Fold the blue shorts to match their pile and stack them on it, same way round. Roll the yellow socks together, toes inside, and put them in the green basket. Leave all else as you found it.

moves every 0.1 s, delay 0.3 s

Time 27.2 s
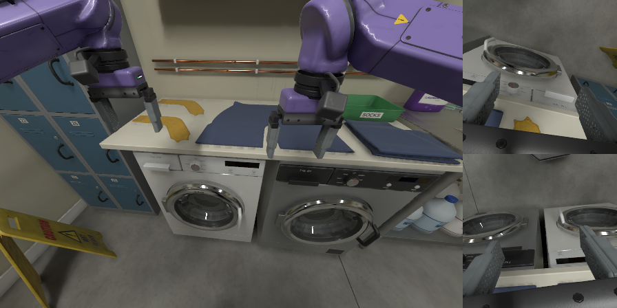C538 R533553317500600500400500502094e595523265 L442547335500600500400500501094e402524268 E501538

hold
R500499500 L500499500
R500496500e500496500 L500496500e500496500
R500491500e500491500 L500491500e500491500
R500485500e500485500 L500485500e500485500
R500480500e500480500 L500480499e500480500
R500475500e500476500 L500475500e501476500
R500471500e499473499 L500471500e502473500
R500469499e499474500 L500469500e503472500
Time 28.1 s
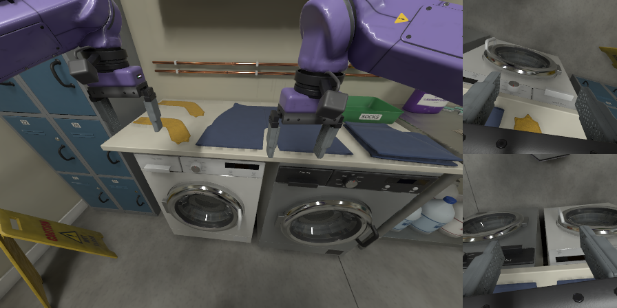C538 R533552317500600500400500502094e594522265 L442547335500600500400500502094e402524268 E501538

R500471500e499474500 L500471500e502473499
R500472500e500475501 L500472500e501473499
R500474500e500473500 L500474500e500474500
R500474500e500474500 L500474500e500474500
R500474500e500474499 L500475500e500474500
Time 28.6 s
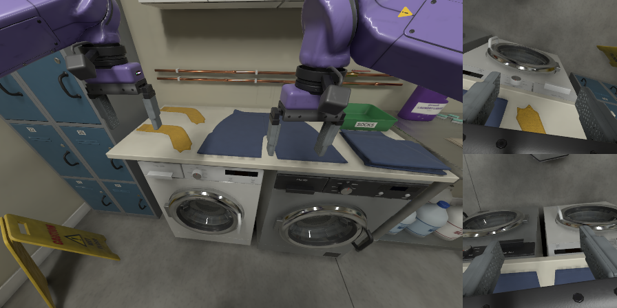C538 R533551317500600500400500502094e594523265 L442545335500600500400500502094e403524268 E501538

R500473500e500474500 L500474500e500474500
R500473500e500474500 L500473500e500473500
R500473500e500474500 L500472500e500473500
R500474500e500473499 L500474500e500474500
R500474500e500474500 L500474500e500474500
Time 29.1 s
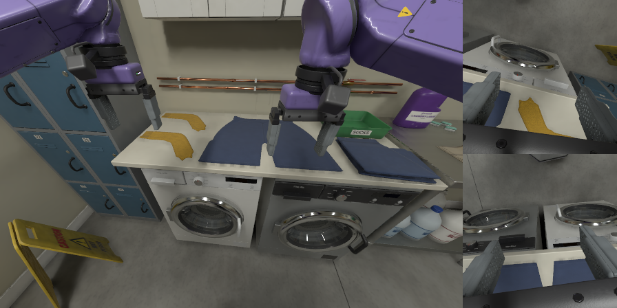C538 R533551317500600500400500502094e594522265 L442545335500600500400500502094e403523268 E501538

R500473500e500474500 L500474500e500474500
R500473500e500474500 L500472500e500473500
R500473500e500473500 L500473500e500473500
R500474500e500473499 L500473500e500473500
R500474500e500473499 L500474500e500474500
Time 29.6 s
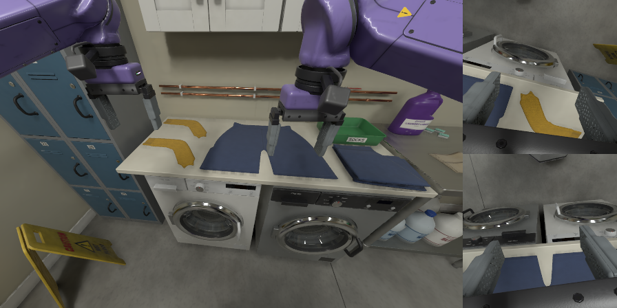C538 R533551317500600500400500502094e594522265 L442545335500600500400500502094e403523268 E501538

R500474500e500474499 L500474500e500474500
R500474500e500475500 L500474499e500474500
R500474500e500475500 L500474500e500474500
R500475500e500474500 L500475500e500475500
R500475500e500475499 L500475500e500475500
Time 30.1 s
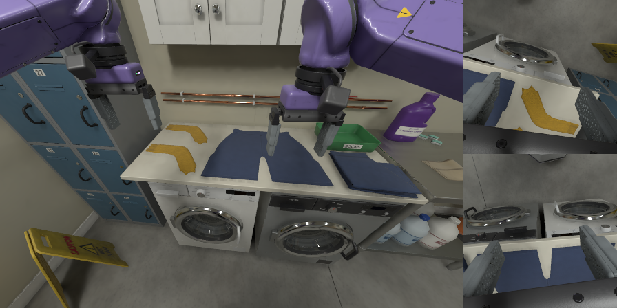C538 R533551317500600500400500502094e594522265 L442545335500600500400500502094e403523268 E501538

R500475500e500475500 L500476500e500475500
R500475500e500474499 L500475500e499475500
R500477500e501475500 L500478500e498476500
R500482500e503478500 L500482500e496479501
R500488500e503484501 L500488500e497485501
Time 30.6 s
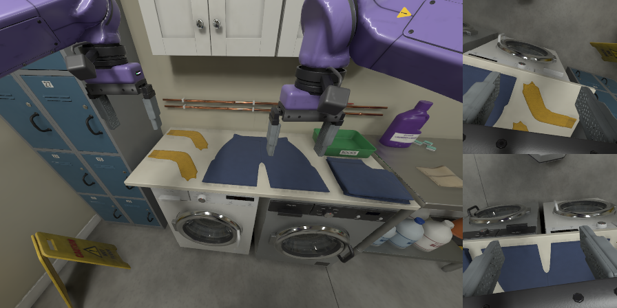C538 R533551317500600500400500502094e594522265 L442546335500600500400500502094e403523268 E501538

R500493500 L500493500
hold
hold
hold
hold
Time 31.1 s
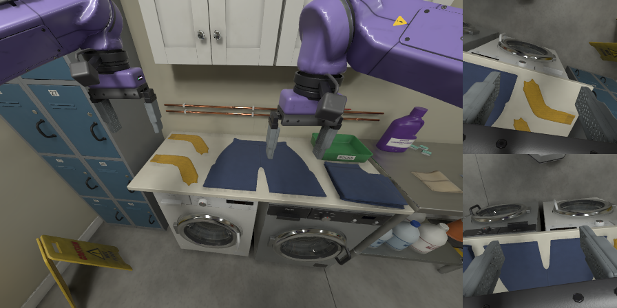C538 R533553317500600500400500502094e595523265 L442547335500600500400500502094e402524268 E501538

E490503
E465510
E434519
E410526
E406527
E426521
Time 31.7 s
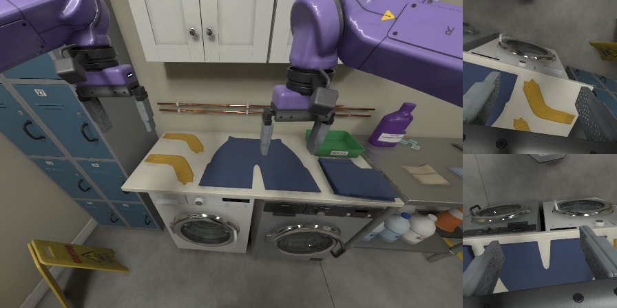C540 R524552320500600500400500492094e590522275 L431546329500600500400500491094e398523258 E495540

hold
hold
hold
hold
hold
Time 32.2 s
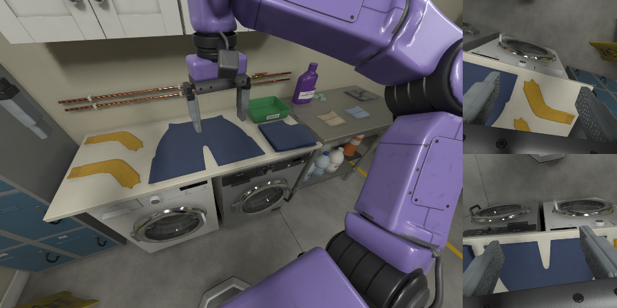C546 R492550324500600500409500459094e570520304 L401544301500600500409500458094e394521224 E475546

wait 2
R500502500 L500501500
R500507500e500507500 L500507500e500507500
R500515500e500516500 L500515500e500515500
R500524500e501524501 L500524500e499524500
R500530500e502528502 L500530500e497527499
R500531500e502528502 L500531500e497527499
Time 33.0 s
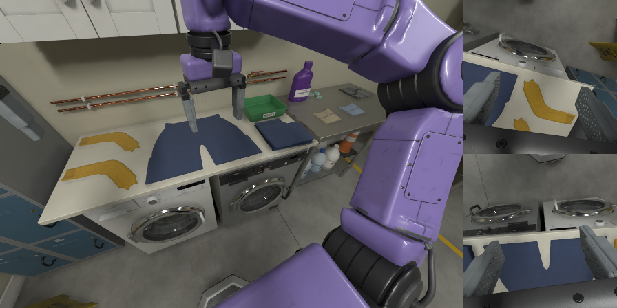C546 R491550324500600500410500457094e569521305 L401545300500600500410500457094e394522223 E474546

R500528500e501526501 L500528500e499526499
R500525500e500525500 L500525500e500525500
R500524500e500525500 L500524500e500525500
R500524500e500524499 L500524500e501525500
R500525500e500525499 L500525500e501525500
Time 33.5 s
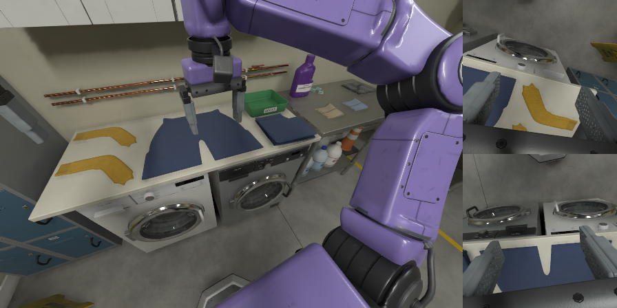C546 R491552324500600500409500458094e569522306 L401546300500600500410500457094e394523222 E474546

R500522500e499524498 L500522500e502524500
R500516500e498521498 L500516500e503521501
hold
hold
hold
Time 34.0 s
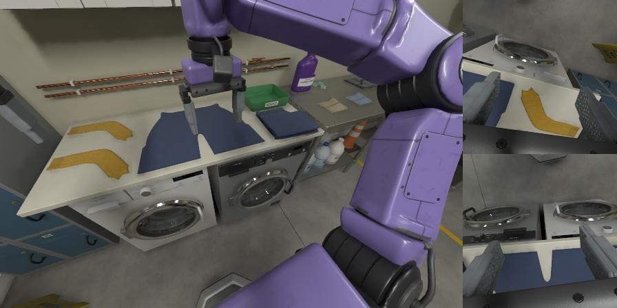C546 R491551324500600500410500457094e569521305 L401546300500600500410500457094e394522223 E474546

hold
hold
R500502503501504500461 L501503501500503500466
R501504506502508501500 L502505502500506500500
R502507511503515501500 L503508503500510500500
